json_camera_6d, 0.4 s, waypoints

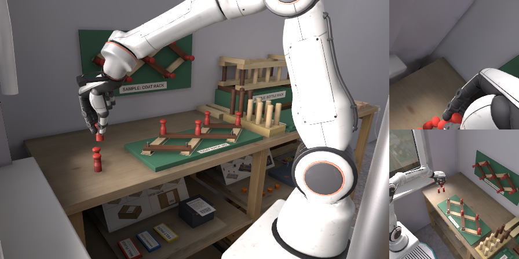R -299 -5 912, -3 88 47, -74 -33 58, 3, tips 22 53 176, 34 74 178, 9 80 178, -14 60 80, -31 59 73. Base. Camera 444, 3 -94 -34
{"arm": {"position": [-0.299, -0.005, 0.912], "rotation": [-0.673, 0.331, -0.662, -0.739, -0.334, 0.585], "gripper": 0.003, "thumb": [0.022, 0.053, 0.176], "index": [0.034, 0.074, 0.178], "middle": [0.009, 0.080, 0.178], "ring": [-0.014, 0.060, 0.080], "little": [-0.031, 0.059, 0.073]}, "base": [0.000, 0.000, 0.000]}

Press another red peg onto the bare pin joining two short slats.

{"arm": {"position": [-0.219, -0.020, 0.960], "rotation": [-0.762, 0.320, -0.563, -0.648, -0.355, 0.674], "gripper": 0.000, "thumb": [0.024, 0.073, 0.169], "index": [0.032, 0.065, 0.175], "middle": [0.008, 0.067, 0.172], "ring": [-0.015, 0.061, 0.079], "little": [-0.030, 0.059, 0.073]}, "base": [0.000, 0.000, -0.001]}
